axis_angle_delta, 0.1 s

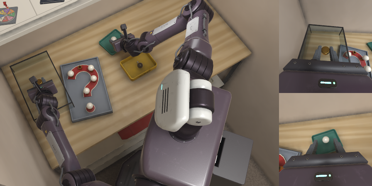R 462 -540 80, 60 -46 -66, -63 -77 -3, 54. L 674 -152 174, 60 -55 -58, -67 -74 0, 27. Base. Camera 114 255 1406, 9 -38 -92, -94 -34 4

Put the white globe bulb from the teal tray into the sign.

right position: 0.1 -0.1 -0.3
left position: 0.0 0.0 0.1; rotation: -0.68 -0.73 -0.07 0.2; gripper: 0.0
base: 0.0 0.0 0.0
